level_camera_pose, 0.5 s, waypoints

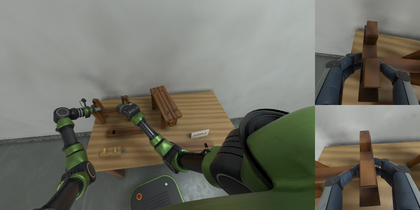R -237 666 539, -9 62 78, 99 -3 13, 20, tips 0 -19 144, 12 19 146, -12 18 146. L -463 674 505, -2 72 70, 99 -8 11, 20, tips 0 19 144, 12 -18 145, -12 -18 145. Base. Camera 1578, 0 78 63, 100 0 0
R441666385491562578599497513020t500500500i500500500m500500500 L384668376498572570599492511020t500500500i500500500m500500500 B500500500

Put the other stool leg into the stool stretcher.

R439667384491562578599498513005t500521492i500481492m500482493 L386669376495572570599496512005t500476488i500516494m500516494
